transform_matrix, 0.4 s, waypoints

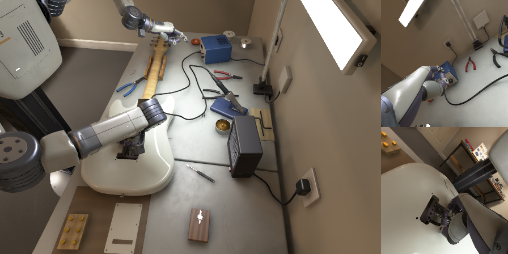R 455 -66 57, -3 12 -99, -98 -21 1, 0, tips 17 35 106, 19 53 108, 6 45 64, -10 42 58, -22 41 52. L 430 464 138, 32 20 -93, -79 -48 -37, 0, tips 33 -78 94, 29 -110 121, 5 -40 64, -10 -37 59, -22 -37 54. Base. Camera 791 -405 716, -19 58 -79, 95 31 0
right matrix: 0.206 -0.978 -0.033 0.455 -0.971 -0.208 0.118 -0.066 -0.123 0.008 -0.992 0.057; gripper: 0.000; thumb: 0.017 0.035 0.106; index: 0.019 0.053 0.108; middle: 0.006 0.045 0.064; ring: -0.010 0.042 0.058; little: -0.022 0.041 0.052
left matrix: 0.522 -0.791 0.319 0.430 -0.853 -0.484 0.196 0.464 0.000 -0.374 -0.927 0.138; gripper: 0.000; thumb: 0.033 -0.078 0.094; index: 0.029 -0.110 0.121; middle: 0.005 -0.040 0.064; ring: -0.010 -0.037 0.059; little: -0.022 -0.037 0.054
base: 0.000 0.000 0.000

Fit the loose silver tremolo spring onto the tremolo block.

right matrix: 0.203 -0.979 -0.033 0.455 -0.971 -0.206 0.119 -0.066 -0.123 0.008 -0.992 0.057; gripper: 0.006; thumb: 0.017 0.031 0.107; index: 0.018 0.060 0.108; middle: 0.006 0.045 0.065; ring: -0.010 0.042 0.057; little: -0.021 0.041 0.052
left thumb: 0.033 -0.078 0.095; index: 0.029 -0.111 0.121
